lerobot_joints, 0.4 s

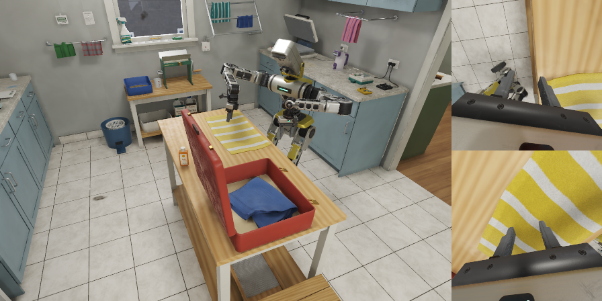R joints 112 34 -108 96 99 -83 -60, 485 -159 966, 13 -8 -99, -88 -48 -7, 50. L joints 110 58 -103 124 96 -87 -68, 369 220 947, 6 3 -100, 74 -67 2, 50. Torso joints 357. Base. Camera 1654 1011 1818, -58 -60 -56, -72 70 -1
{"right_j1.pos": 112.2, "right_j2.pos": 34.2, "right_j3.pos": -108.5, "right_j4.pos": 96.1, "right_j5.pos": 98.9, "right_j6.pos": -83.1, "right_j7.pos": -59.5, "right_grip.pos": 45, "left_j1.pos": 109.9, "left_j2.pos": 58.2, "left_j3.pos": -103.3, "left_j4.pos": 124.2, "left_j5.pos": 96.5, "left_j6.pos": -87.5, "left_j7.pos": -67.6, "left_grip.pos": 45, "t1.pos": 356.9, "forward.pos": 0.0, "left.pos": 0.0, "turn_left.pos": 0.0}

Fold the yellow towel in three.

{"right_j1.pos": 107.9, "right_j2.pos": 21.3, "right_j3.pos": -108.2, "right_j4.pos": 80.8, "right_j5.pos": 95.4, "right_j6.pos": -79.7, "right_j7.pos": -75.5, "right_grip.pos": 45, "left_j1.pos": 107.6, "left_j2.pos": 52.3, "left_j3.pos": -103.6, "left_j4.pos": 122.8, "left_j5.pos": 92.8, "left_j6.pos": -84.1, "left_j7.pos": -83.9, "left_grip.pos": 45, "t1.pos": 357.4, "forward.pos": 0.0, "left.pos": 0.0, "turn_left.pos": 0.0}
